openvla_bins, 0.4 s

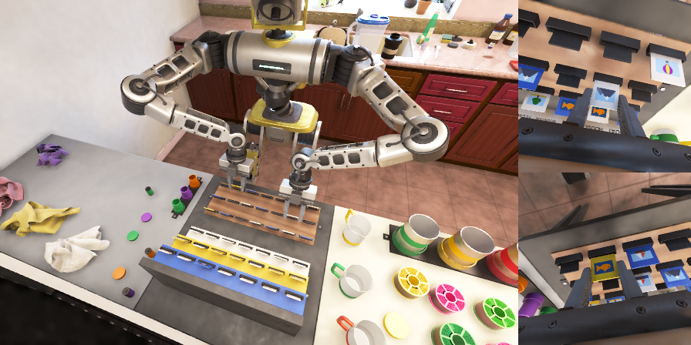R -82 50 868, -5 79 61, 95 23 -23, 38. L 113 146 783, -9 88 47, 95 22 -24, 38. Base. Camera 714, -3 -65 -76

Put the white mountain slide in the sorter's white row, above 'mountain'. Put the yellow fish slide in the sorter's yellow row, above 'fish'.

118 123 83 128 128 128 79 115 115 103 128 128 128 80 128 128 128
